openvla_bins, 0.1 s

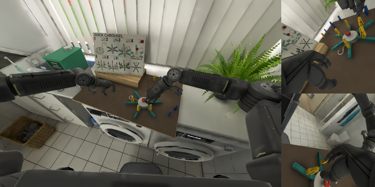R 64 49 560, -13 57 81, -90 28 -34, 26, tips 12 20 104, 19 59 105, 6 59 106, -8 34 55, -18 33 50. L -201 -6 609, 0 65 76, -73 52 -44, 36, tips 12 -15 104, 20 -63 105, 6 -64 105, -8 -34 55, -18 -33 50. Base. Head 2 49. Camera 583, 0 -65 -76

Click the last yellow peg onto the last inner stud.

129 128 128 128 128 128 82 128 128 128 128 128 128 128 128 128 128 128 128 128 128 128 129 128 127 128 128 128 112 128 128 128 128 128 128 128 128 128 128 128 128 128 128 128 129 130 127 128 128
